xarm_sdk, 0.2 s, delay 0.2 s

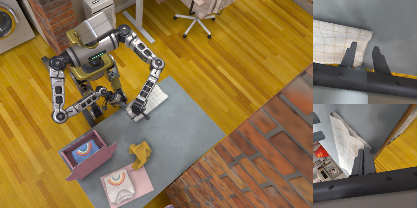R 363 25 22, 54 48 -70, -52 -46 -72, 1. L 474 37 62, -10 -1 -100, 6 -100 0, 34. Base. Camera 971 -295 1546, -30 30 -90, 57 82 8
right.set_servo_cartesian([362.5, 25.0, 22.0, -134.1, 0.1, -48.3])
right.set_gripper_position(11)
left.set_servo_cartesian([474.1, 37.4, 62.0, 179.7, 5.7, 3.5])
left.set_gripper_position(266)
base.move(0.0, 0.0, 0.0)

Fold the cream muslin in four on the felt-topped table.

right.set_servo_cartesian([362.5, 25.0, 21.9, -134.0, 0.0, -48.2])
right.set_gripper_position(0)
left.set_servo_cartesian([481.6, 34.9, 33.9, 182.7, 5.5, 3.1])
base.move(0.1, 0.0, 0.0)
